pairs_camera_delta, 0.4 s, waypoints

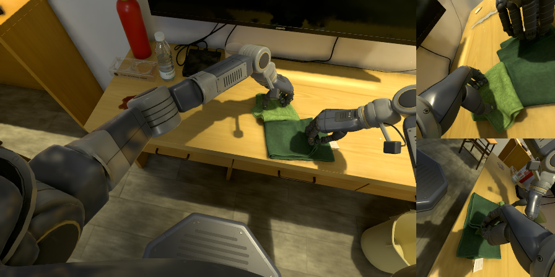R 333 9 638, 0 50 87, -94 -29 17, 0, tips 15 47 120, 22 60 125, 4 58 125, -12 55 122, -28 57 109. L 236 -119 742, 1 51 86, -97 21 -11, 54, tips 15 -12 125, 21 -82 126, 4 -81 125, -12 -76 122, -28 -78 109. Camera 1103, 0 -50 -87

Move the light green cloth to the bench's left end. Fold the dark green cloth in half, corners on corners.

R: position x=+0 y=+0 z=+0 thumb thumb_x=+3 thumb_y=+19 thumb_z=-10 index index_x=-3 index_y=-19 index_z=-7 middle middle_x=+0 middle_y=-7 middle_z=-3 ring ring_x=+0 ring_y=-1 ring_z=+0 little little_x=+0 little_y=-1 little_z=+0 | L: position x=-1 y=+2 z=+3 rotation rx=-0.1 ry=+0.0 rz=+0.1 grip=-2 thumb thumb_x=+0 thumb_y=-2 thumb_z=+0 middle middle_x=+0 middle_y=+1 middle_z=+0 ring ring_x=+0 ring_y=+0 ring_z=+0 little little_x=+0 little_y=+0 little_z=+0
